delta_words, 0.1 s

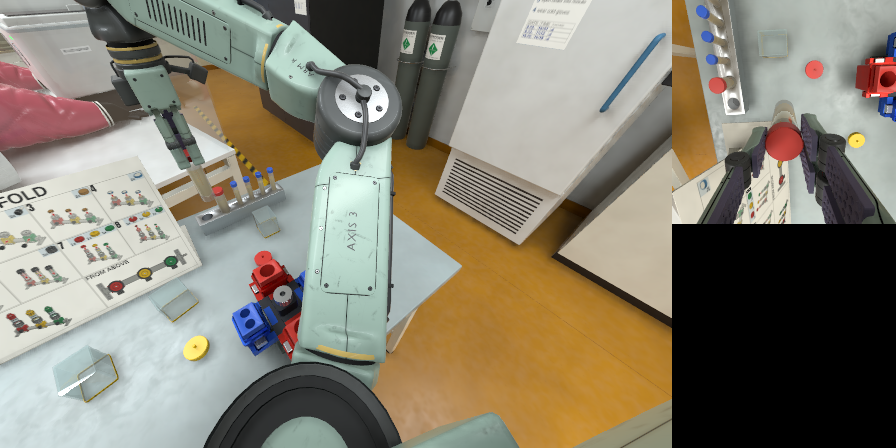R -291 237 423, 0 100 1, 56 1 -83, 31. Base. Head -17 46. Camera 548, 0 72 70, 100 0 0

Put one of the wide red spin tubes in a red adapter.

R right 39 down 12 near 39 tipnear 1 close 29 B500500500 E500500
